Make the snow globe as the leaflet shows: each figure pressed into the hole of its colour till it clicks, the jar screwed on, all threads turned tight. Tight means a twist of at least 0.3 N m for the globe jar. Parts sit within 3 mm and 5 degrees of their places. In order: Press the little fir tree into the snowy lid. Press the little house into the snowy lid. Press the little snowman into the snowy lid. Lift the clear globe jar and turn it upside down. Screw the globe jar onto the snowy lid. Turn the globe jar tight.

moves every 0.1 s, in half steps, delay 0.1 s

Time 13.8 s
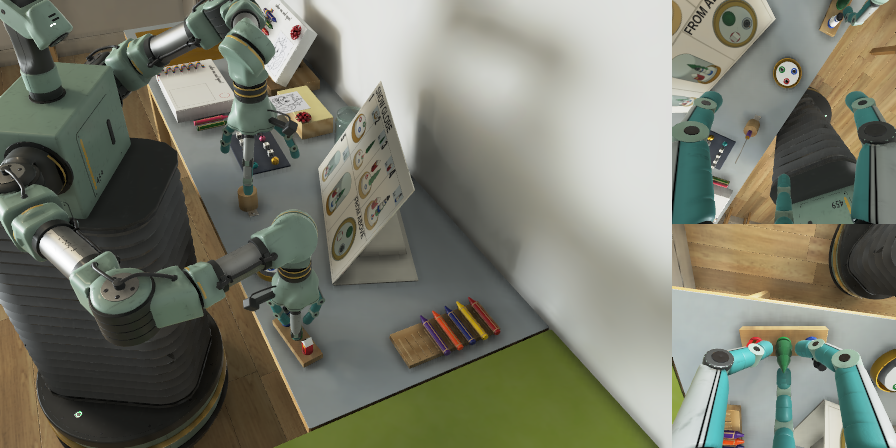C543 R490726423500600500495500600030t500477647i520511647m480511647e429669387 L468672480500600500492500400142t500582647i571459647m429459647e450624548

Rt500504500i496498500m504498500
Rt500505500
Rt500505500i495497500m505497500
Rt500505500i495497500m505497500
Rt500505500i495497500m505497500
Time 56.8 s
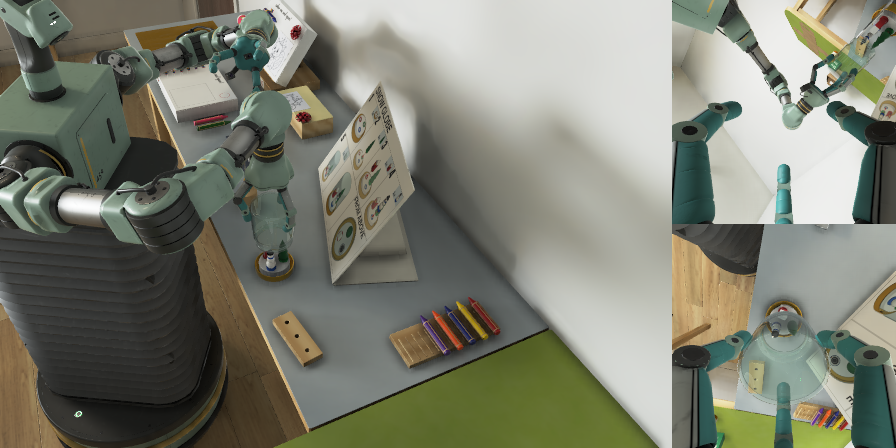C543 R475698472500600500598500520082t500451646i542525646m457524646e442645410 L454658544492500400534594497106t500561646i552470647m448470646e408690640

R498540497503500505500
R499560498505500507500
R499572498t500522496i462484488m538484489e512558497
R499574498e511562495
R497564499
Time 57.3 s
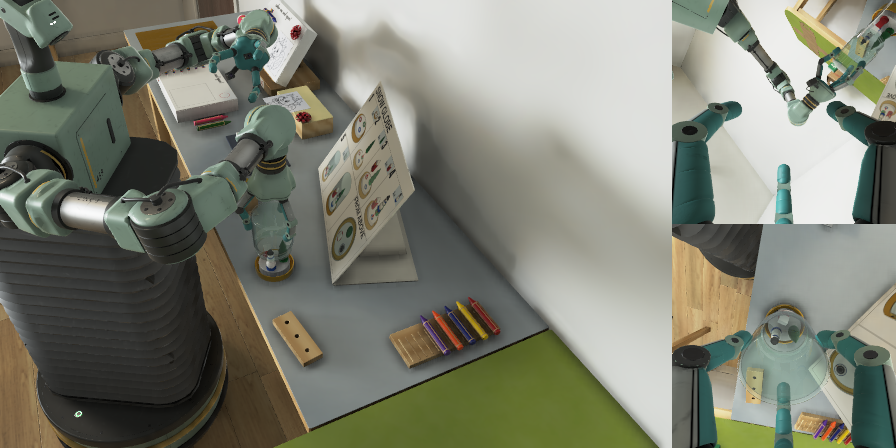C543 R475709472496600502598503520082t500451646i542525646m457524646e443653409 L454658544492500400534594497106t500561646i552470647m448470646e408690640

R497552499
R497540499
R496532498
R498522497
R498514497
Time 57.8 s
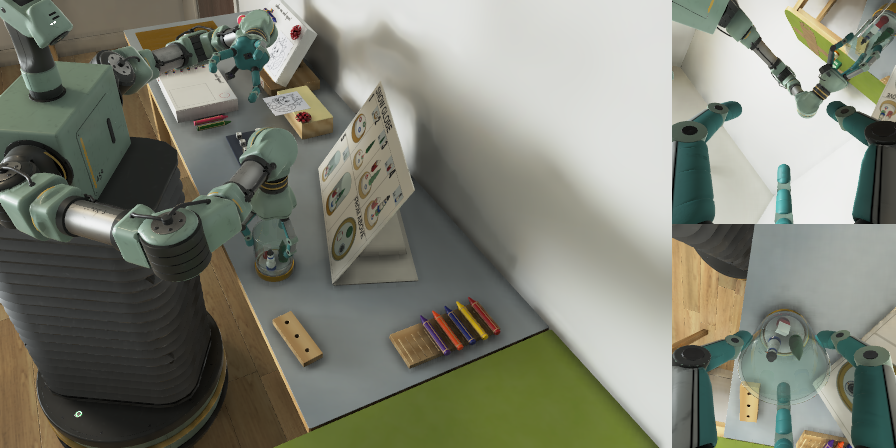C543 R475717472496600502598503520082t500451646i542525646m457524647e444659409 L454658544492499400534594497106t500561646i552470647m448470646e407690640

Rm539483487
hold
Ri463484488m538484488
hold
hold
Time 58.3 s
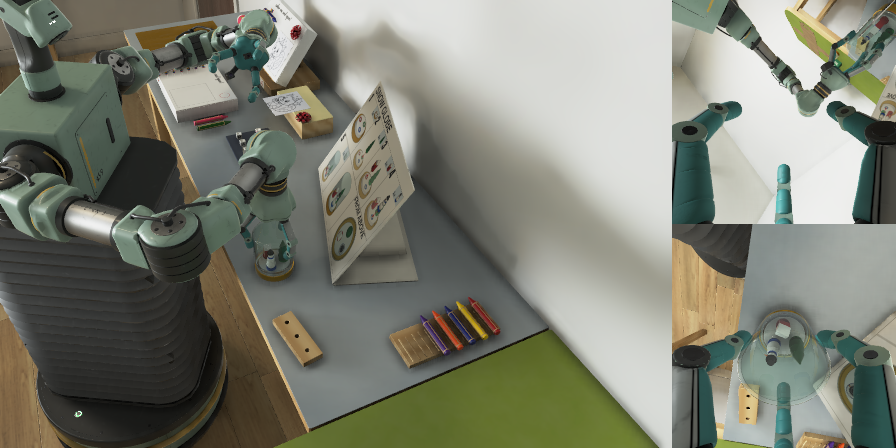C543 R475718472497600502598503520082t500451646i543524646m457524646e444660409 L454658544492499400534594497106t500561646i552470647m448470646e408690639

R499508496501518502500
R499510496501542502500
R499512496501580502500
R497512495501610502500
R495510493501632502500e499542491
R495510493501642502500t500521496i461486488m536483489e499550491
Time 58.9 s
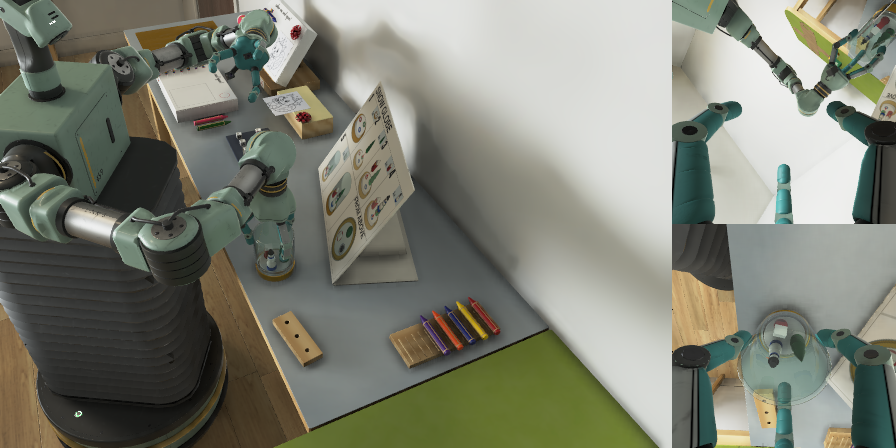C543 R475718472498600503598502481082t500451646i544524646m458525646e444662408 L454658544492499400534594497106t500561646i552470647m448470646e408690639

R495510493501648502500
R495510493501650502500
R495510493501650502500
R495510493503650501500
R494510495502648499500e500546500
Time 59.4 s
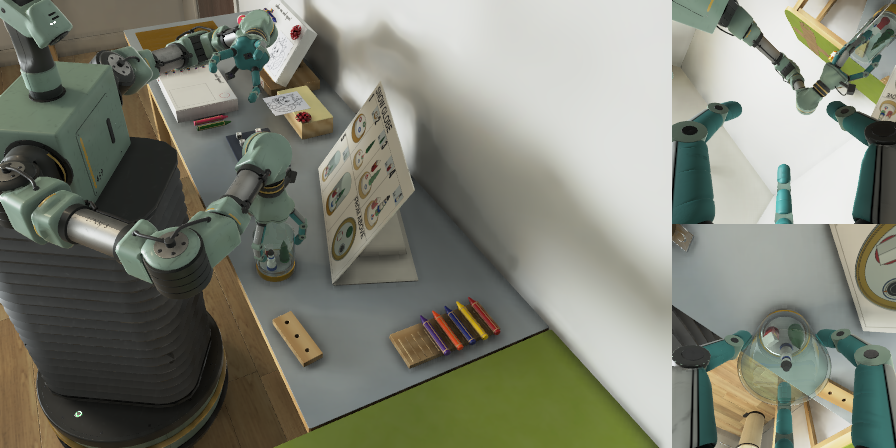C543 R475718472501600503542502409082t500451646i544524646m458525646e444669407 L454658544492499400534594497106t500561646i552470647m448470646e408690639

R494510495502648499500e502550506 Le503502498
R492510496500648500500i460487488e503550512
R492510496501650502500e505542514
R492512498501650502500e505528514
R491510501500650500500e505512511
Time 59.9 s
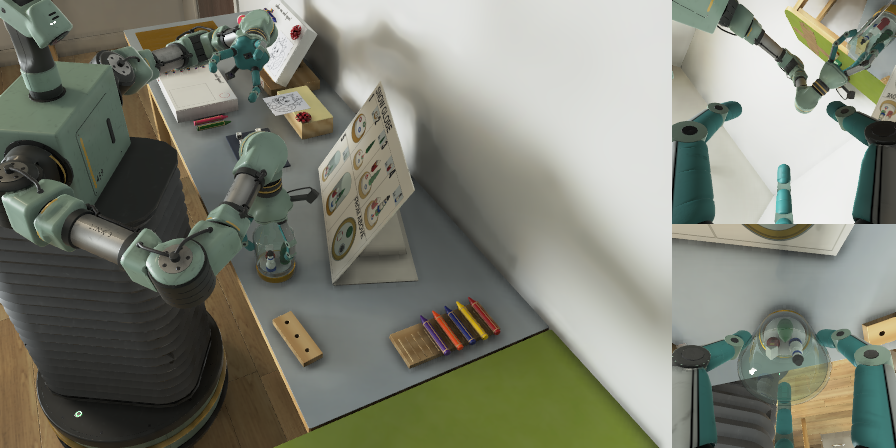C543 R475718472504600501449503414082t500451646i543524646m458525646e445676409 L454658544492499400534594497106t500561646i552470647m448470646e408690639

R491510501500648500500e506502513
R491510501500648500500e505500511
R491510501500648500500e506498513
R494510502500648500500e506498513
R495510503500648500500e506500513
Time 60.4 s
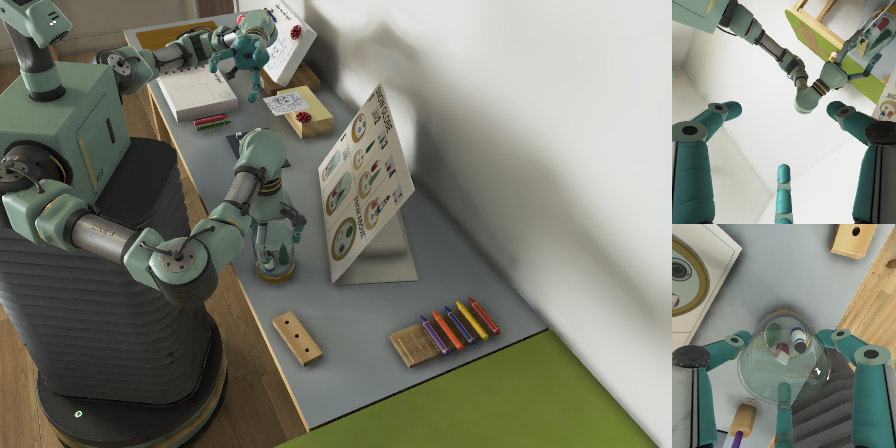C543 R475718472503600498400503493082t500451646i543524646m458525646e445675410 L454658544492500400534594497106t500561646i552470647m448470646e408690639

R497510502498648501500i460488488m535482489e506498513
R497510502498650501500e505504511
R497510502498650501500e505504511
R497510502498648501500e504510509
R499510503498648501500i459487487e503512508
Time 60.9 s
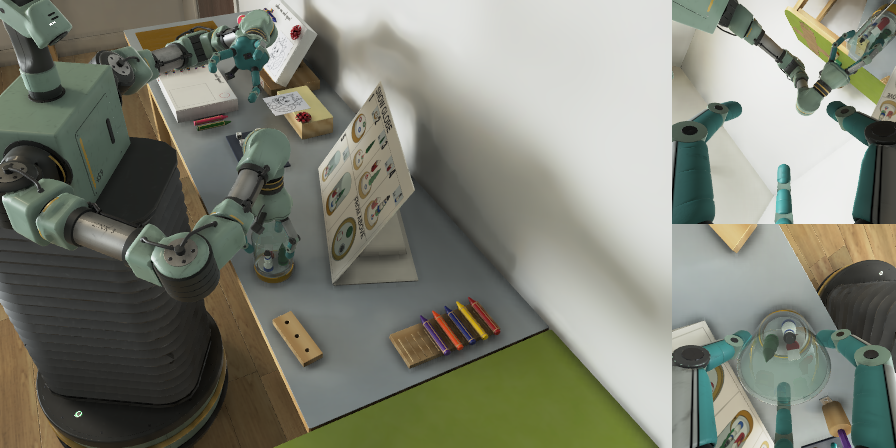C543 R475718472500600496445503584082t500451646i543524646m457524646e446674412 L454658544492500400534594497106t500561646i552470647m448470646e408690639

R498510501498648501500e503514508
R500510500498648501500e502514506
R500510500498648501500i461488488e501518504
R501510497498646501500i460487488e499526503
R501510497499626503500
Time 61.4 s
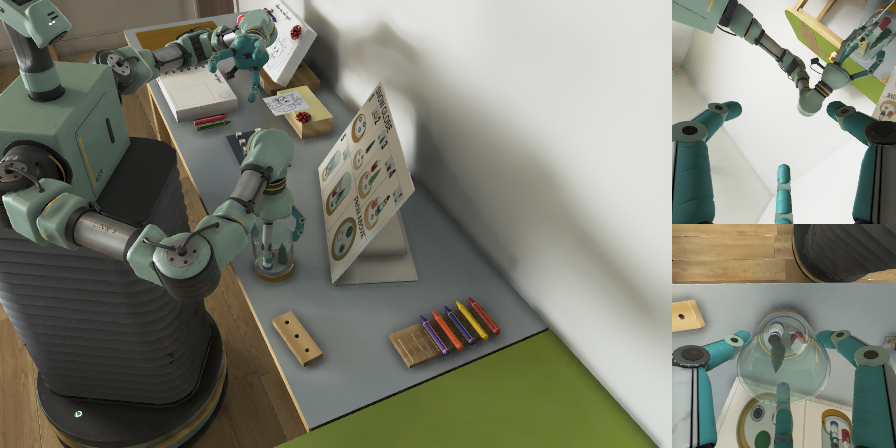C543 R475718472497600498528503596082t500451646i542525646m457524646e446676412 L454658544492499400534594497106t500561646i552470647m448470646e408690639

R501510497499600503500t500516498i469490493m528487494
R501506497499564503500t500505499i489496499m510496499
R501502497t500499500i501500500m499500500
R501500497t500498500i501501500m499501500
R498498497t500498500i502503500m497502500
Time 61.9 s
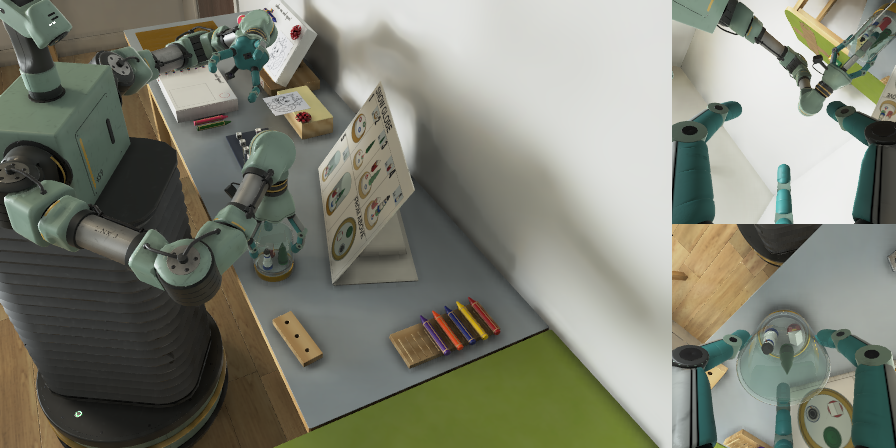C543 R475719473496600499573503569086t500448646i545524646m456524646e446679413 L454658544492499400534594497106t500561646i552470647m448470646e408691639

R498494497t500497500i502503500m496502500
R496492498500498500500t500491500i507506500m492505500
R496494498500482500500t500493500i506504500
R496496498500458500500m496503501
R496498498502422499500
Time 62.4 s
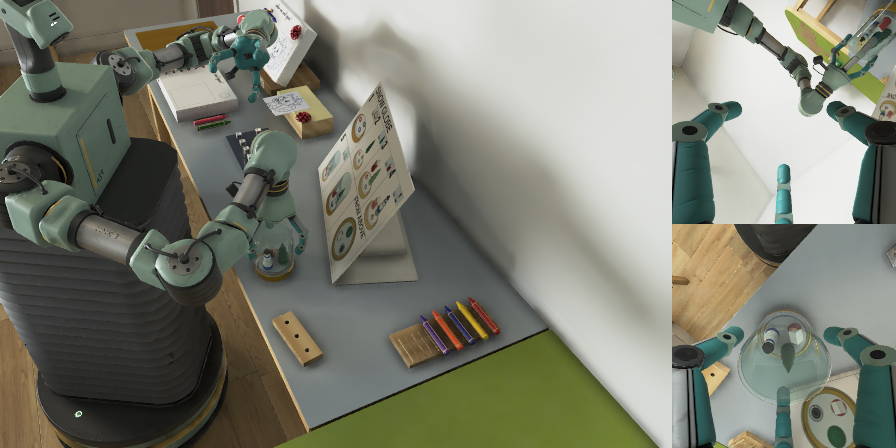C543 R475718472495600499569504573104t500440646i552530646m448529646e446678412 L454658544492499400534594497106t500561646i552470647m448470646e408691639

R498496497502392499500
R496496498502370499500
R496498498500360500500
R497498499500356500500
R497498499500354500500
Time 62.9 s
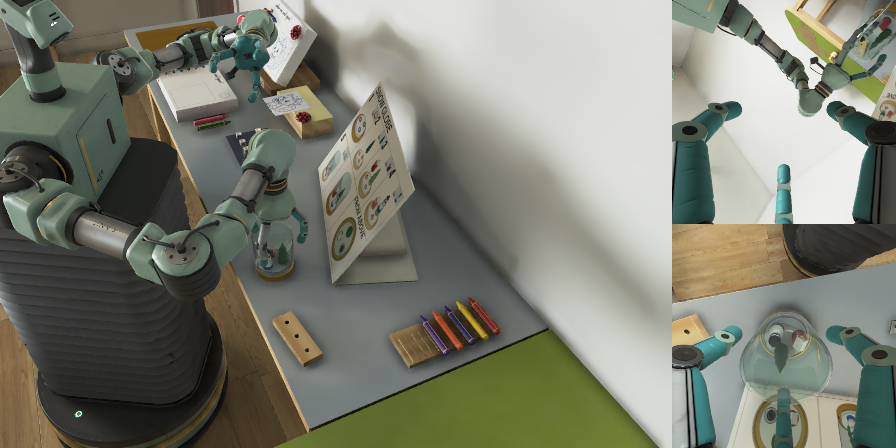C543 R475718472497600497506503600104t500440646i552530646m448530647e446670411 L454658544492500400534594497106t500561646i552470647m448470646e408691639

R497498499500354500500
R496498498500354500500
R496498498500354500500
R498498497500354500500
R499496498502354499500
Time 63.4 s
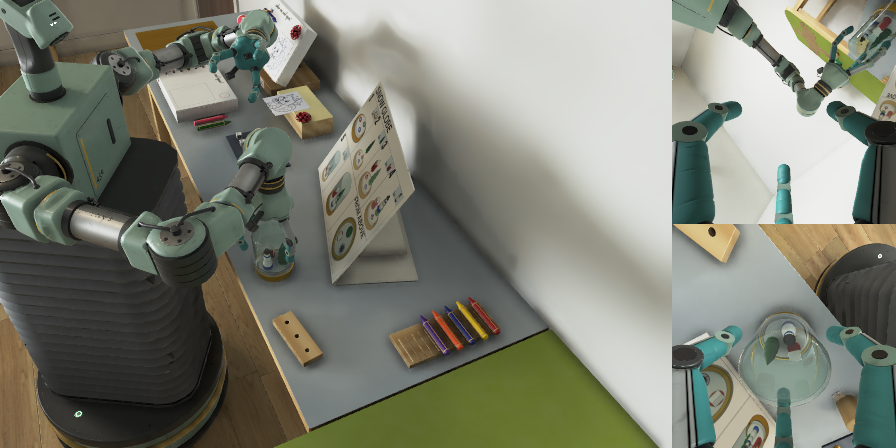C543 R475718472501600495422504562104t500440646i552530646m448530647e445663410 L454658544492500400534594497106t500561646i552470647m448470646e408691639

R499496498502358499500e493480490
R496498498502376499500
R496498498500404500500t500507500i496497500m504498500
R496498498500438500500t500515500i489493500m510495500
Ri489493500m510494500
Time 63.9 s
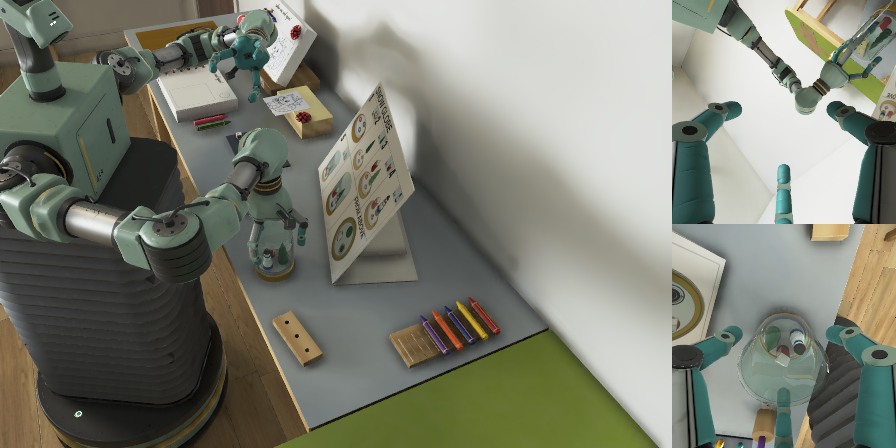C543 R475718472504600498401503484098t500444646i550529646m450529647e444659409 L454658544492499400534594497106t500561646i552470647m448470646e408690639

Rt500506500i489494500m510494500
Rt500493500i499500500m501499500
Rt500504500i487493499m514492499
R499498498t500516498i473485494m528485494
Rt500525496i465480489m536480489
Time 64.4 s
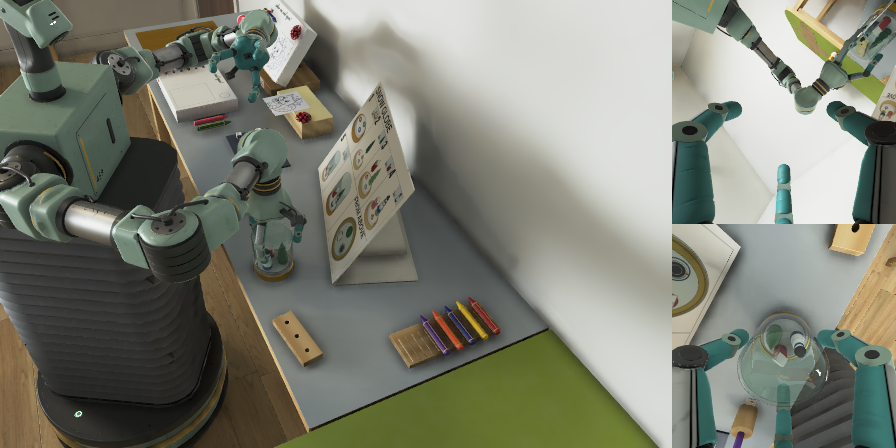C543 R475718472504600498403503475084t500449647i543524647m455524647e444659409 L454658544492500400534594497106t500561646i552470647m448470646e408690640

hold
Rm535482489
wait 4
R499498498
hold
hold
R499502498500512500500
R499506498500530500500
R497510499500562500500
R497512499500590500500
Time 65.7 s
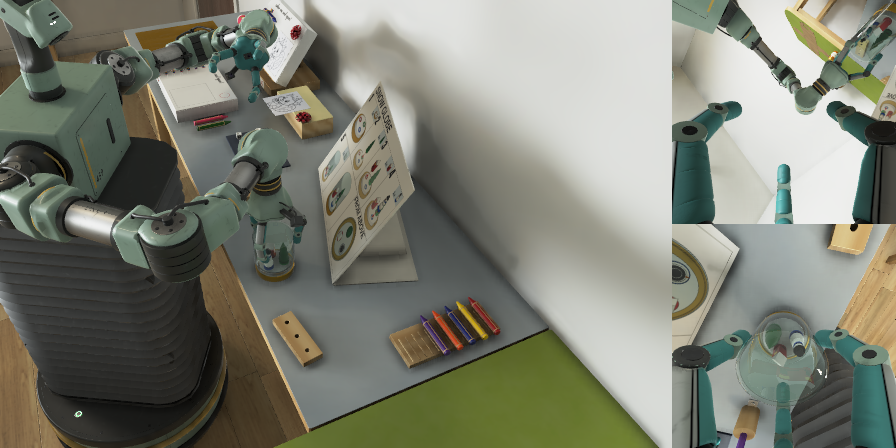C543 R475718472504600498402503482082t500450647i542523646m457524646e444660409 L454658544492499400534594497106t500561646i552470647m448470646e408690640

R497516499500612500500i465483488
R497518499501622502500
R499522498501628502500
R499526498501628502500
R498528497501628502500
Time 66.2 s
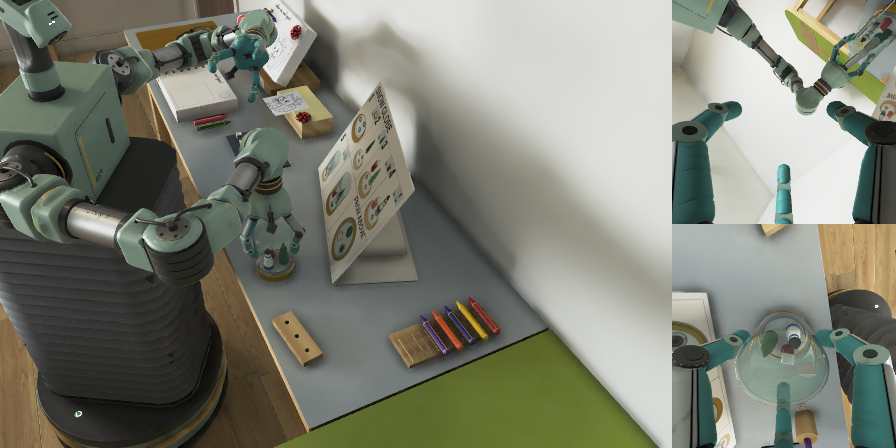C543 R475719472502600496414504552082t500450647i543522646m457524646e445664410 L454658544492499400534594497106t500561646i552470647m448470646e408690639

R498530497499626503500i465482489
R498532497499618503500
R498532497499606503500
R498530497501584502500
R497530495501566502500
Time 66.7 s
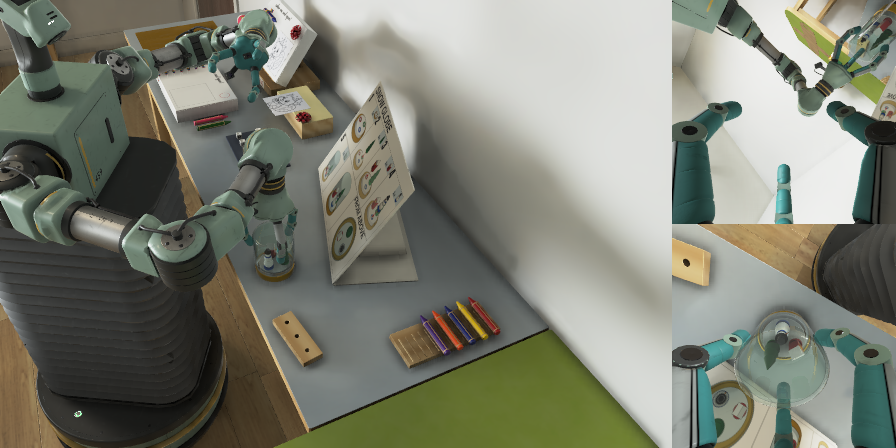C543 R475719473499600496474504597082t500449646i543521645m458524646e446670412 L453658544492499400534594497106t500561646i552470647m448470646e408691639

R497530495501552502500
R497530495501546502500
R497530495501544502500e499544503
R497530495501544502500e499542503
R497530495501544502500
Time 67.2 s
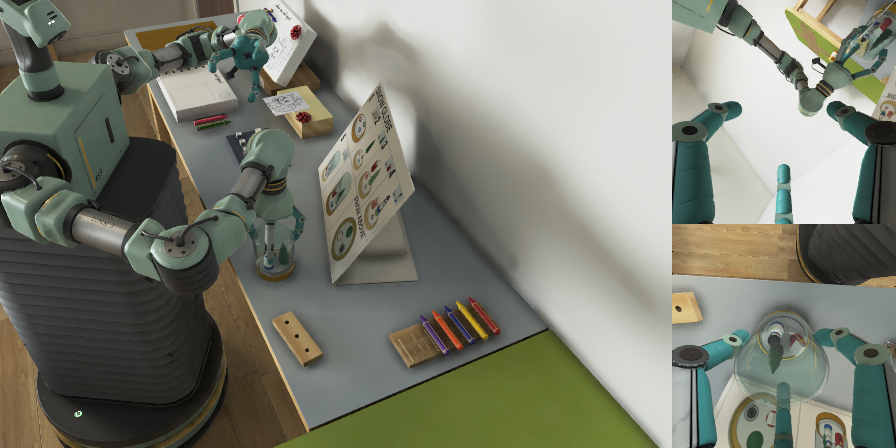C543 R475719473498600497508503600082t500449646i543521645m458523646e446673412 L454658544492499400534594497106t500561646i552470647m448470646e408691639

R497530495501544502500
R497530495499544503500
R497530495499542503500
R497528495499542503500
R497528495501542502500
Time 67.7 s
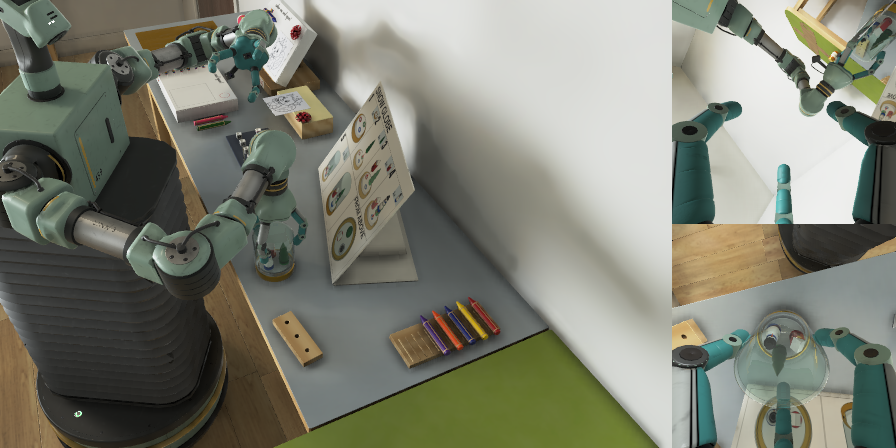C543 R475719473497600498535503594082t500449646i543521645m458524646e447675413 L454658544492499400534594497106t500561646i552470647m448470646e408691639

R495528496501544502500
R495528496500544500500
R495528496500536500500
R495528496499528503500
R495528496501522502500
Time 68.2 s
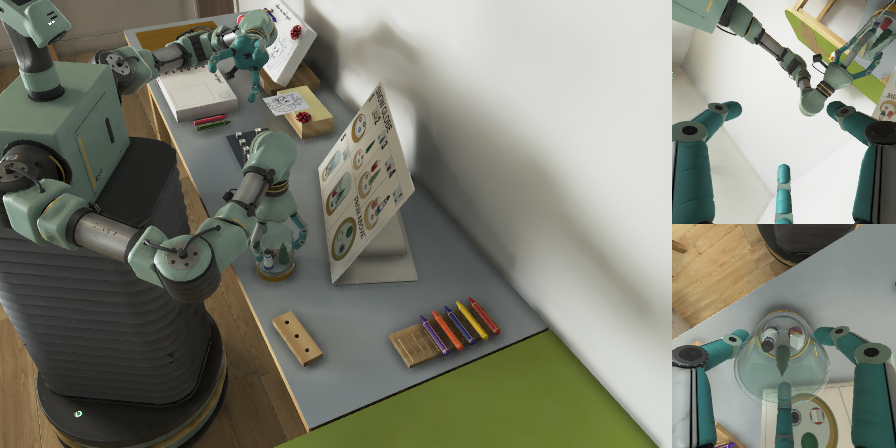C543 R475720473497600499557503582082t500449646i545520645m459525645e446677413 L454658544492499400534594497106t500561646i552470647m448470646e408691639

R499498498500496500500
hold
hold
hold
Ri465483490m533483491
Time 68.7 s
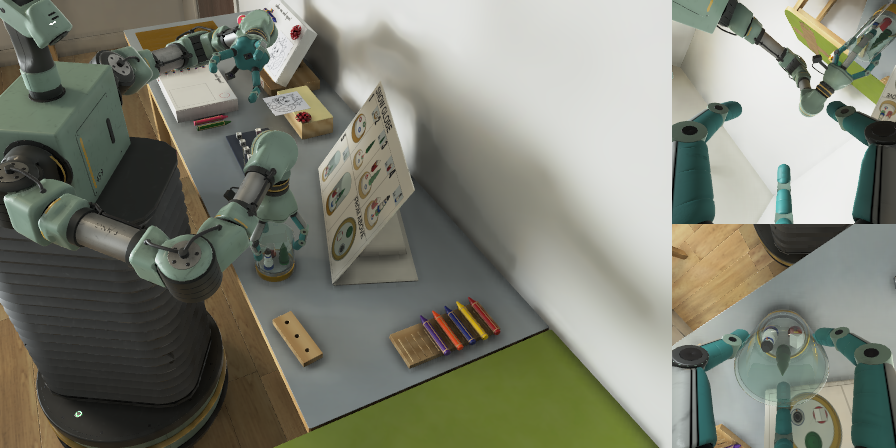C543 R475719473496600499557503582082t500448646i544521646m458523646e446677413 L454658544492499400534594497106t500561646i552470647m448470646e408690639

R497498499500500500500
hold
hold
Ri466482490m534484490
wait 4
Rt500521497i471484492m529486492
Rt500509499i487493498m513494498
R498500497t500499500i500500501m499500500
Rt500498500i501501500m499501500
Rt500497500i502501500m498501500
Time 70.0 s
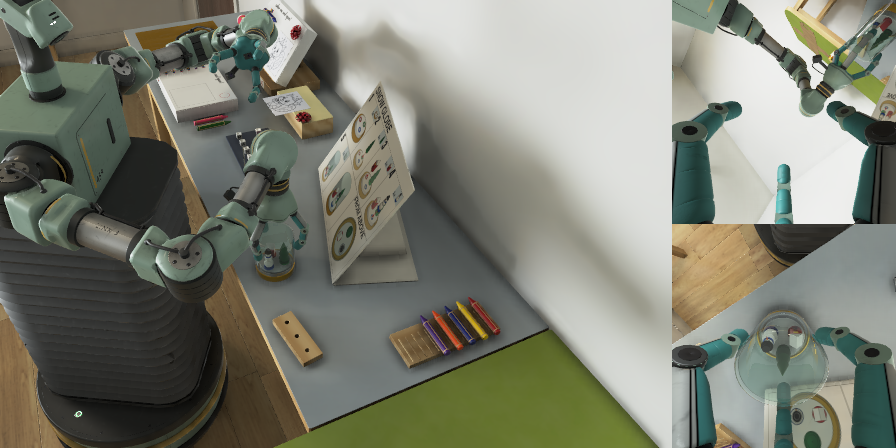C543 R475719473496600499556503582087t500446646i546522646m456525646e447677413 L454658544492499400534594497106t500561646i552470647m448470646e408690640

Rt500497500i503502500m497502500
Rt500491500i509507500m490506500
Rt500494500i507507500m492505500
R499498498t500497500i504506500
hold
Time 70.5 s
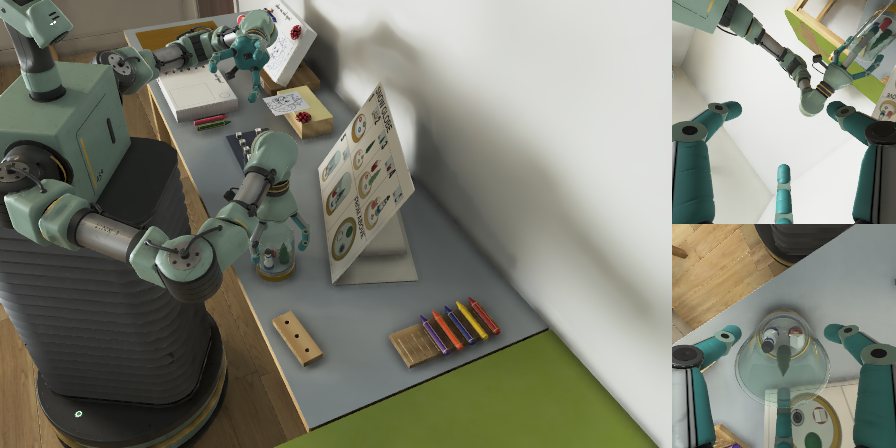C543 R475719473496600498556504582105t500439646i553529646m448530646e446677413 L454658544492500400534594497106t500561646i552470647m448470646e408690640

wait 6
R497496499
R497494499
hold
R498492497
R498490497
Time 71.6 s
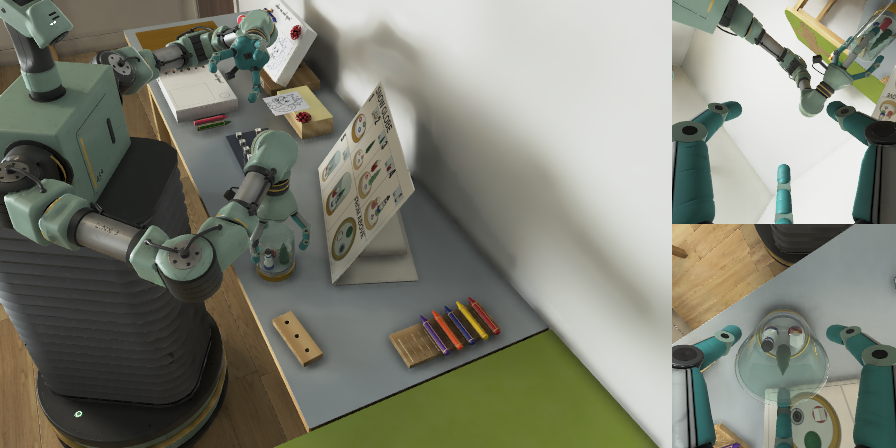C543 R476719473496600498556503582105t500439646i553530646m447530646e447676413 L454658544492499400534594497106t500561646i552470647m448470646e408690640

R498464497
R496432498
R492394496
R485368489
R467362469
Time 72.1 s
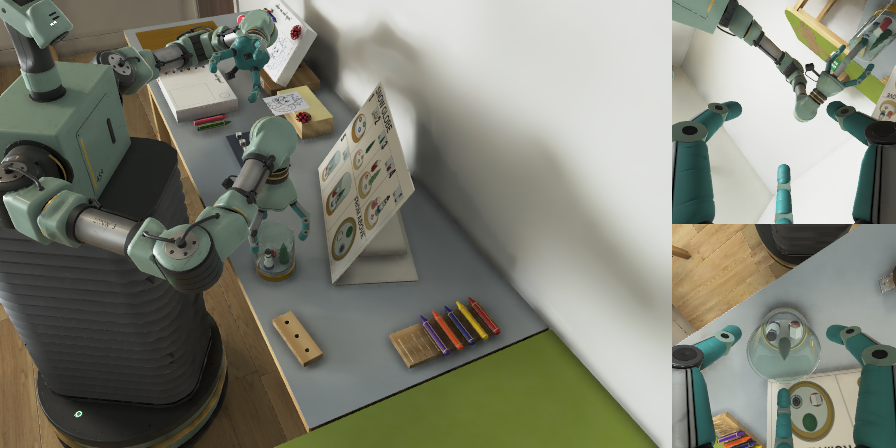C543 R475706472496600498556504582105t500439646i553530646m447530646e447667413 L454658544492499400534594497106t500561646i552470647m448470646e408690640

R446366445
R429390428502500499500e451418432
R423414422
R436446437
R459470461
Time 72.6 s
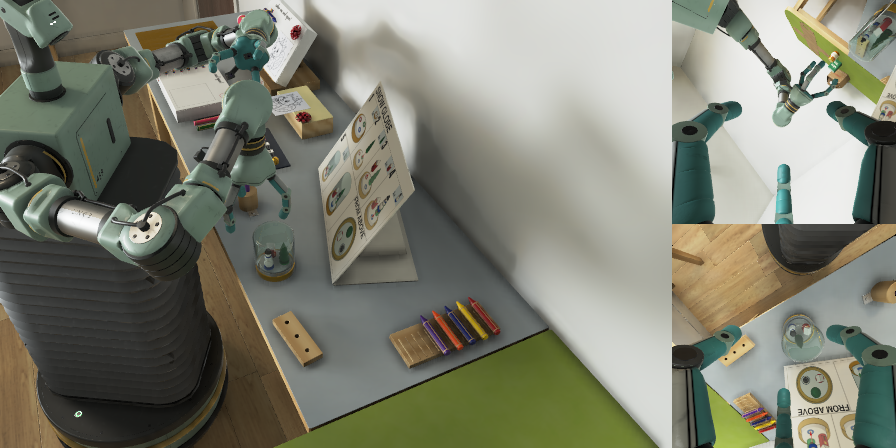C543 R464686461497600499557502582106t500439646i553530646m447530646e439652401 L454658544492500400534594497106t500561646i552470647m448470646e408690640

hold
hold
hold
hold
hold
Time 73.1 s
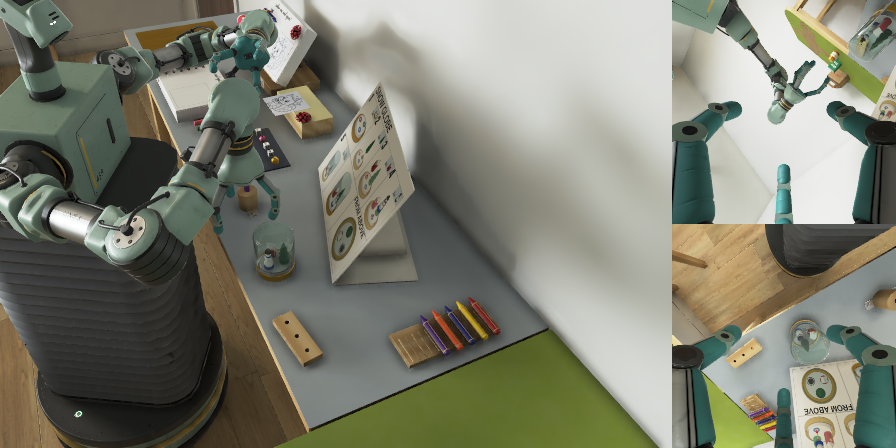C543 R462685459497600499556503582106t500439646i553530646m447530646e437651399 L454658544492499400534594497106t500561646i552470647m448470646e408690640

hold
hold
hold
hold
hold
